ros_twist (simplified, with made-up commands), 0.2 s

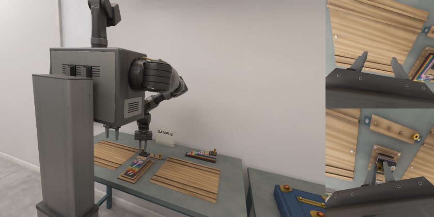R 400 -18 940, 0 0 -100, 55 -84 0, 21. L 380 221 972, 0 0 -100, 6 -100 0, 68. Base. Camera -495 -549 1437, 89 41 -21, 43 -90 7

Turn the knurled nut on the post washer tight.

right_twist: {linear: {x: 0.000, y: 0.000, z: 0.000}, angular: {x: 0.00, y: 0.00, z: 2.08}}
right_gripper: {position: 0.021}
left_twist: {linear: {x: 0.000, y: 0.000, z: 0.000}, angular: {x: 0.00, y: 0.00, z: 0.00}}
left_gripper: {position: 0.068}
cmd_vel: {linear: {x: 0.000, y: 0.000}, angular: {z: 0.00}}
